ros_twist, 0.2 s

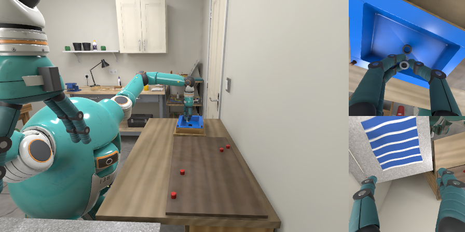R 300 -366 310, 0 0 -100, 0 100 0, 126, tips 0 -75 146, 12 74 147, -12 74 147. L 356 555 76, -2 4 -100, 44 -90 -4, 3, tips 0 10 143, 12 -10 145, -12 -11 146. Base. Camera 557 -568 454, -24 92 -30, 97 25 0

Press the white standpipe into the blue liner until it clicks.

right_twist: {linear: {x: 0.000, y: 0.000, z: 0.000}, angular: {x: 0.00, y: 0.00, z: 0.00}}
right_gripper: {position: 0.126}
right_thumb: {thumb_x: 0.000, thumb_y: 0.000, thumb_z: 0.000}
right_index: {index_x: 0.000, index_y: 0.000, index_z: 0.000}
right_middle: {middle_x: 0.000, middle_y: 0.000, middle_z: 0.000}
left_twist: {linear: {x: 0.001, y: 0.003, z: -0.007}, angular: {x: 0.00, y: 0.00, z: 0.00}}
left_gripper: {position: 0.000}
left_thumb: {thumb_x: 0.000, thumb_y: 0.000, thumb_z: 0.000}
left_index: {index_x: 0.000, index_y: 0.000, index_z: 0.000}
left_middle: {middle_x: 0.000, middle_y: 0.000, middle_z: 0.000}
cmd_vel: {linear: {x: 0.000, y: 0.000}, angular: {z: 0.00}}
